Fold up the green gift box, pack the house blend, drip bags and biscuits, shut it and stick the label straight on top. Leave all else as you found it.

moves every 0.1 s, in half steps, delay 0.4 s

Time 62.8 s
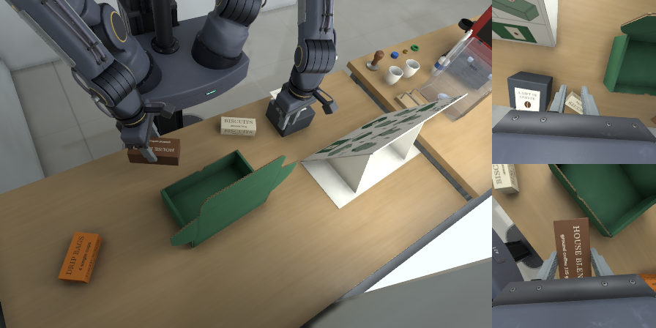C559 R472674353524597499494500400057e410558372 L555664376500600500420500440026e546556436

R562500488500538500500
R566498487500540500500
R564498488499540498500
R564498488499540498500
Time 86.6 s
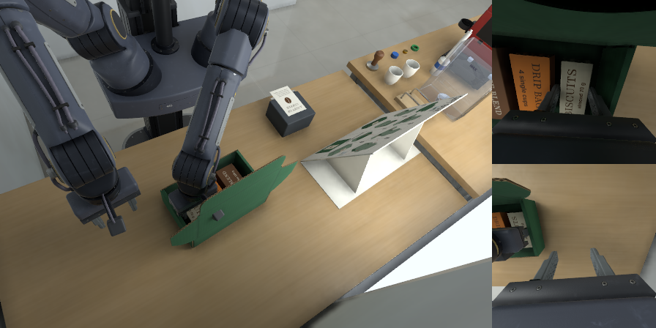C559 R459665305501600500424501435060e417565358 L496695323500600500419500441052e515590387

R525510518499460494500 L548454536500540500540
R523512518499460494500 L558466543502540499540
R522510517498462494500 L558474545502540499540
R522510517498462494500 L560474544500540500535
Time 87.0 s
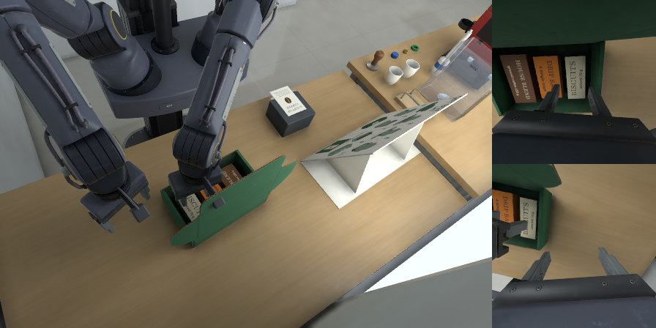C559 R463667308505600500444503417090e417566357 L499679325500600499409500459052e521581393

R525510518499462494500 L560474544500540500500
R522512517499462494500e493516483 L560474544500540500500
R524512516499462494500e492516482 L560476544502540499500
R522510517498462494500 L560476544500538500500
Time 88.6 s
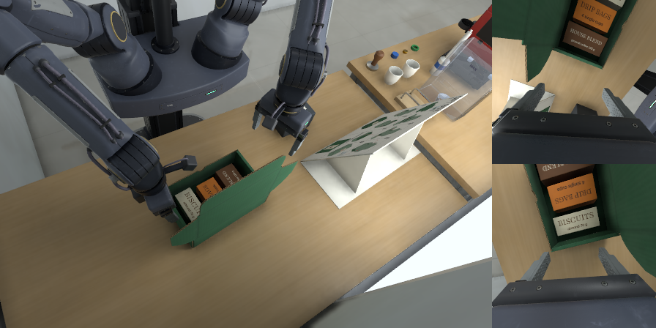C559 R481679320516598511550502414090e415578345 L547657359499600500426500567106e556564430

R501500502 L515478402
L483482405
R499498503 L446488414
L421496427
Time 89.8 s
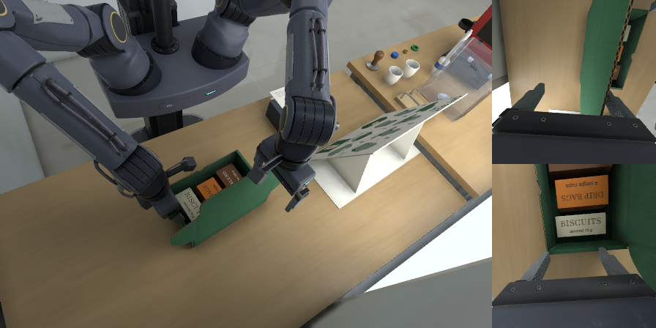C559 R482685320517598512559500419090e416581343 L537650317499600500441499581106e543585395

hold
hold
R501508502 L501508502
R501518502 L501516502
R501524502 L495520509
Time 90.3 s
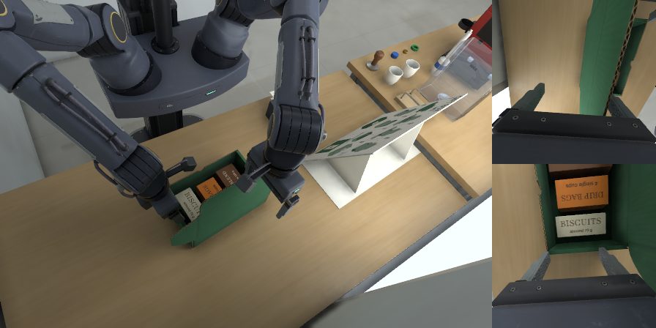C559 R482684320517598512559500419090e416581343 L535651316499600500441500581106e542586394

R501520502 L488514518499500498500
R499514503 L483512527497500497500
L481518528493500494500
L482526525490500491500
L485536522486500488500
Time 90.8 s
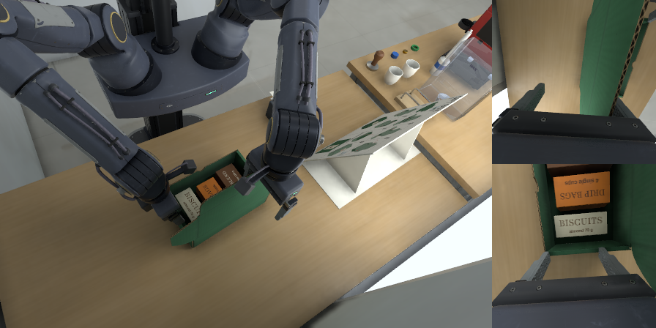C559 R482688320517598512559500419089e417582341 L534654317499600500441500581106e542585395

L491544515481500486500
L496554506478500483500
L501566497475500482500
L506558493472500481500
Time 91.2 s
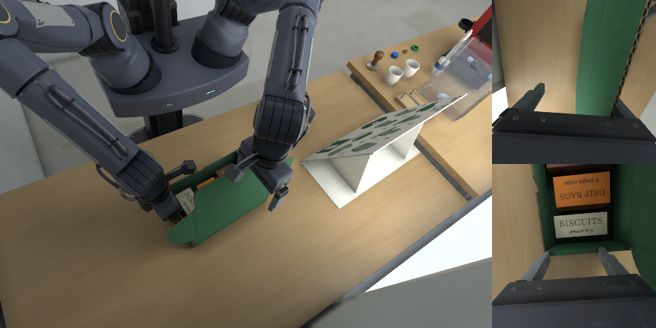C559 R482688320517598512559500419089e417583341 L530655322504600495441507581106e542578400

L510552487472500480500
L513542484472500481500e471498493
L506508493487502490500e490496502
R496508500500500500465 L498468505501500502500
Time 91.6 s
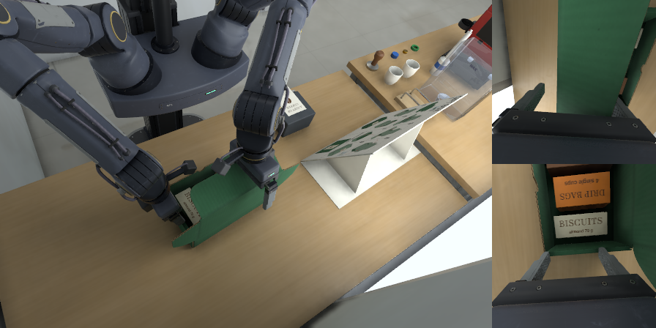C559 R482688320517598512559500419089e416583341 L530665323514597480443525578106e539574403

R484480487 L492444512509500507500
R470446471501500497500 L496442517512500508500
R473424453506500493500 L513432525
R483424440508500488500 L537426536504500505500
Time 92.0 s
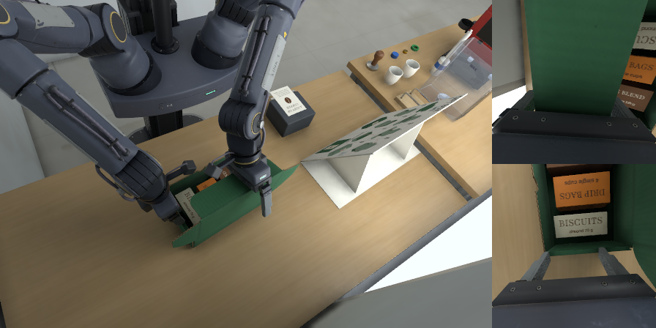C559 R482688320518598513559500419089e416583341 L531670321523592468446539575106e537573403

R492432430511500485500 L556438545504500509500
R494436426511500485500 L570458551508502514460
R500440424512500486500 L577478554510502518460
R509446424510500487500 L580492555511502519460
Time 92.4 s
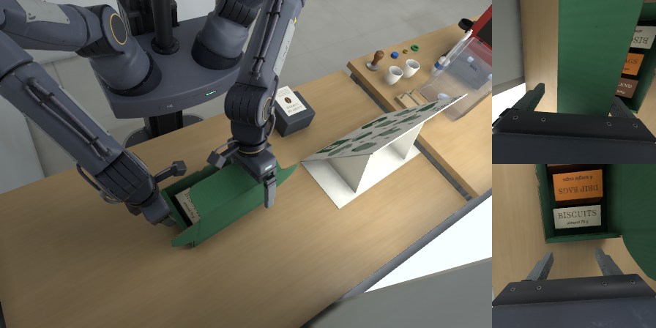C559 R477677313521597515559500419063e410581344 L532657324519595474445533577106e541568411

R537468445507500491500 L580502555510502518500
R563488469504500494500 L582508550510502518463
R580498509 L578522525510500518500
R581500541e532500493 L573538497510500518500
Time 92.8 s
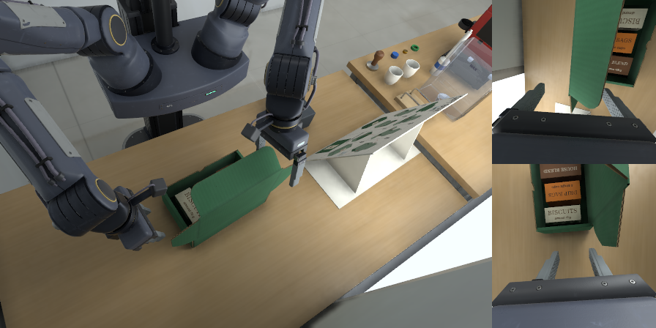C559 R477664297531593523559500419054e410588340 L546649335509597479442523579098e553566422

R580498559 L559552470510502518500
R575498559 L546554456509502516500
R549498538 L523538468
R520500517 L508514488502500504500
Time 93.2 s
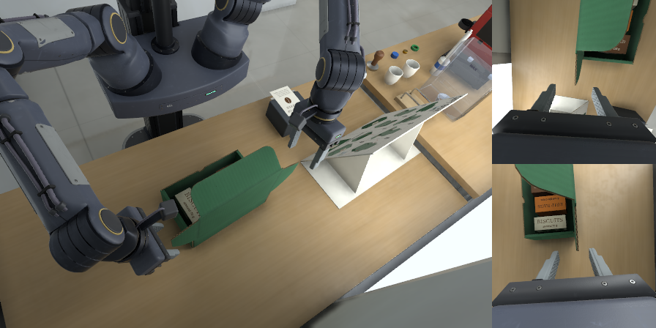C559 R490662293534591525559501419054e419591336 L562653342496599485441510580061e562571424

L498498501
R497498503499500498460
R498498501500500500460
R498498501500500500460
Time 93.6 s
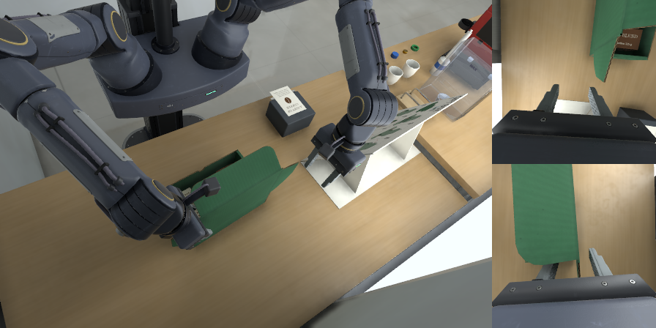C559 R502662302534591525559501419054e423589336 L571662335487599490442500581054e567581415

R501498502500500500460
R499500503500500500467
hold
hold
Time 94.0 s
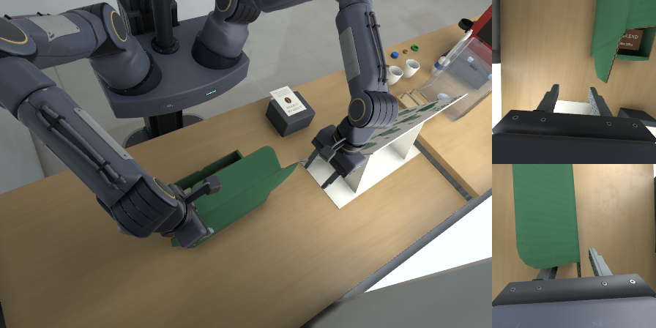C559 R502661303534591525559500419041e423589336 L570662335486599490441500581054e567581415

hold
hold
hold
hold
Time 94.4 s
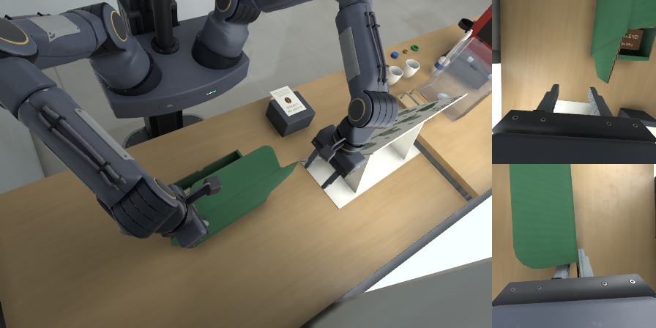C559 R502662303534591525559500419004e423589336 L570662335486599490441500581054e567581415

hold
L498498501
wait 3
L478500485496508506500
L458500474492514512500
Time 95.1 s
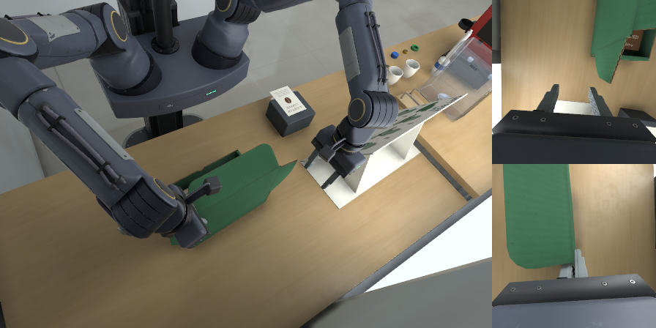C559 R502662303534591525559500419003e423589336 L570662335486599490441500581054e567581415

L452500495485512522500
L455498528481506528500
L462498543483500527500
L463498535489500520500
L460498524494500511500
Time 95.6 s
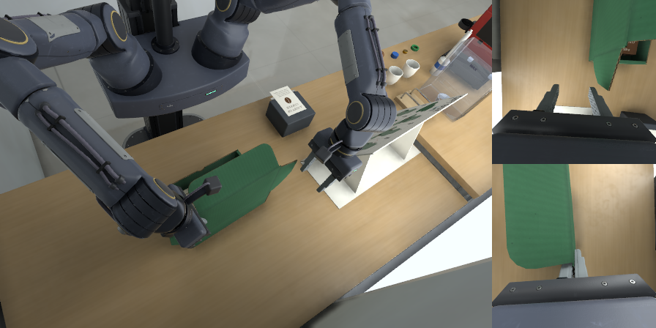C559 R502662303534591525559500419003e423589336 L565662331480597488447500584054e568583415

L459496516
L456496504
R503498501 L456498493
L456498484
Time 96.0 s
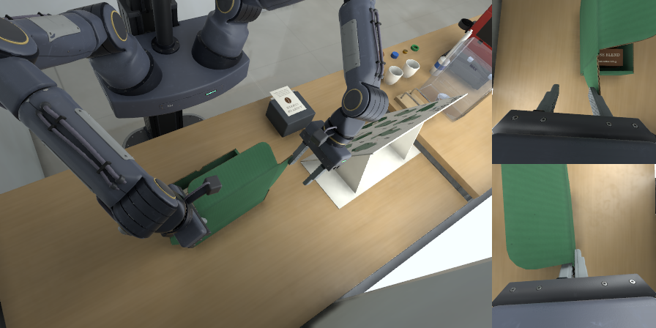C559 R502662303534591525560500420003e423589336 L557662338465591478447500585054e573580424

L457498477
L461498471
L468498472
L480498483
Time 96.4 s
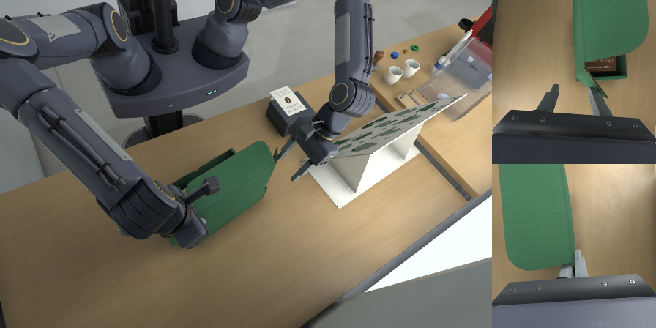C559 R501662302533591526560501420003e423590336 L549662338464591478448500585054e570578423

hold
hold
L500500500498500501460
L500500500498500501460
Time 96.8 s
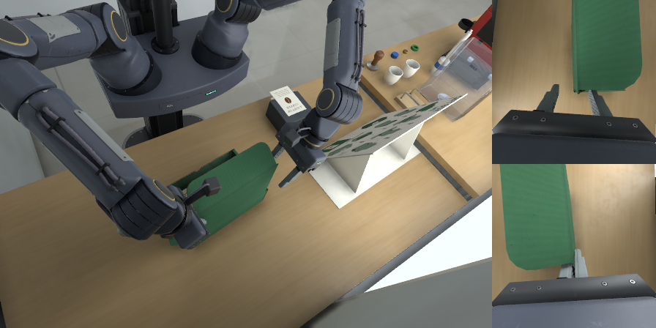C559 R501662302534591525559501419003e423589336 L543662333464591478448500585054e568579418

L500500500500498500460
L500500500500498500460
L502500499500500500462
L502500499
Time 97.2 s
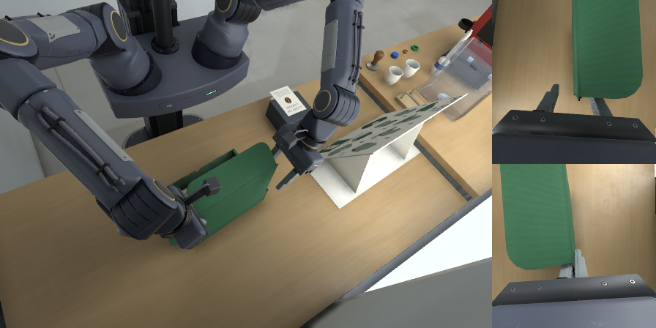C559 R501662302534591525559501419003e423589336 L542662332464591478448500585054e568579418

hold
hold
hold
hold
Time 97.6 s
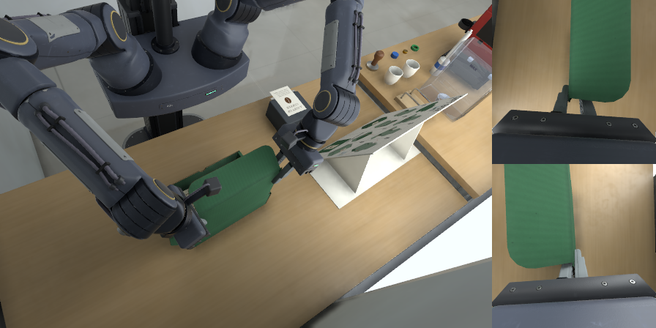C559 R502662302534591525558500419003e423589336 L542662332464591478448500585015e568580418

R500498504500500500517
hold
hold
R501498502
hold
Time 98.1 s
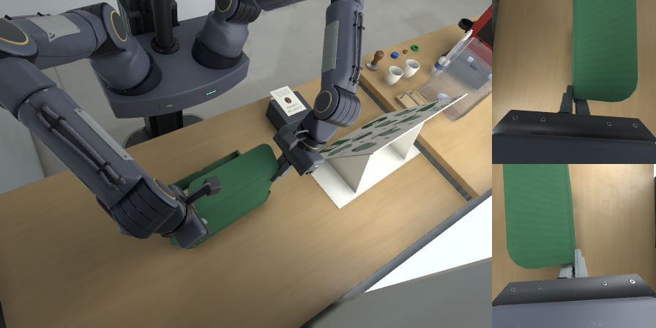C559 R502662303534591525559500419003e423589336 L542662332464591478448500585004e568580418

hold
hold
hold
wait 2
R489498494500500500534
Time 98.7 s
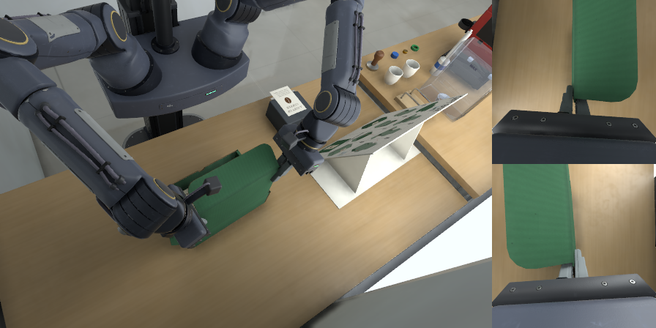C559 R502662303534591525559500419018e423589336 L542662332464591478448500585004e568580418

R472498481
R457500471
R453500466
R454498463
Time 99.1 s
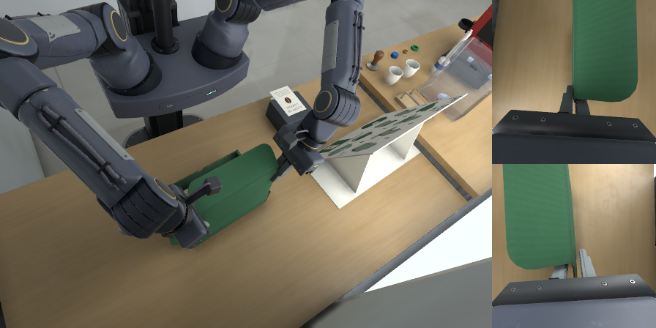C559 R501662302534591525559500419033e423589336 L542662332464591478448500585004e568580418

R457498460
R460500458
R460500458
R481500450
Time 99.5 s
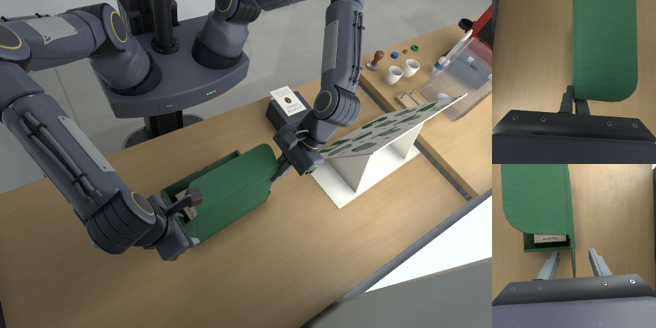C559 R492662295534591525559500419054e419591335 L542662332464591478448500585004e568580418

R517500432
R548502449500496500500
R564502492500488500500
R545498533498486501500
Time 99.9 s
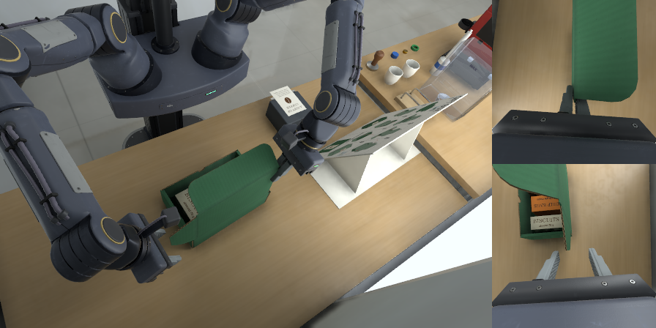C559 R485662285534591525559500419054e420596333 L542662332464591478448500585004e568580418

R511496552
R482494554
R478496551
R487496547
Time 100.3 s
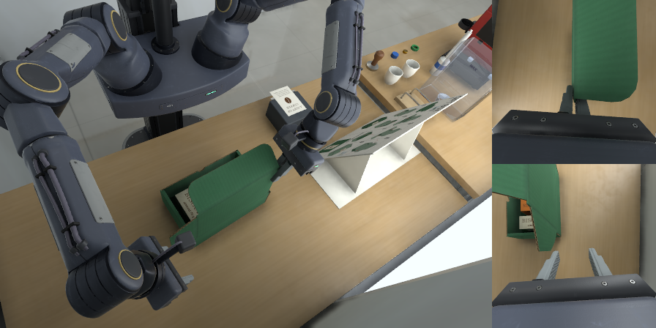C559 R496662281532591528564501423054e432602330 L542662332464591478448500585004e568580418

R497496543e472484512
R507496543
R516498541
R527498538
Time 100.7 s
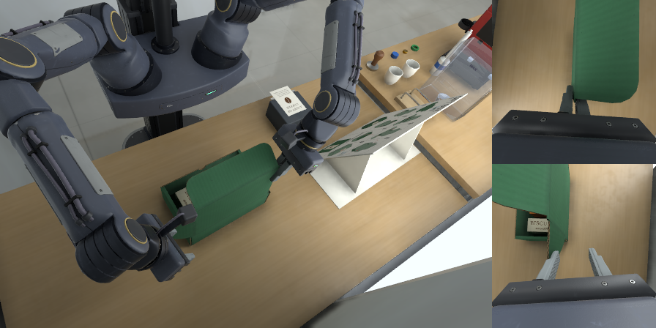C559 R492662291532591527564500423053e423594334 L542662332463591479449500586004e568580418

R537498536
R544498531
R542498528 L499498498498494501500
R533498521
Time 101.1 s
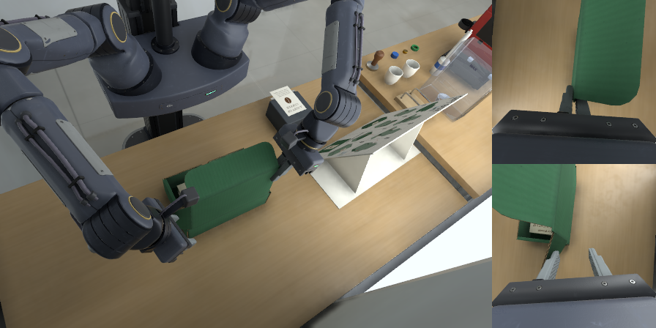C559 R494662298532591527564500424053e420591335 L542662332463591479450499586006e568580418

R516500513
hold
hold
R502498504500500500460 L499498498498496501540
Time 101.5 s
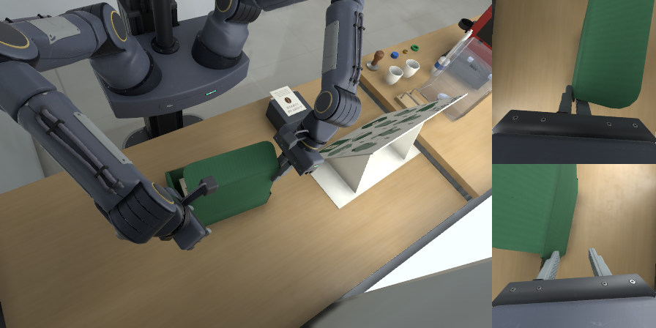C559 R501661303532591527565500424053e424590335 L542662332463591479449499586007e568580418

R501498502500500500460 L499498498498496501540
R501498502500500500460 L499498498498494501540
R501498502500502500460 L500498500500494500540
R499498503500502500466 L498498501500496500540
L498498501500498500528
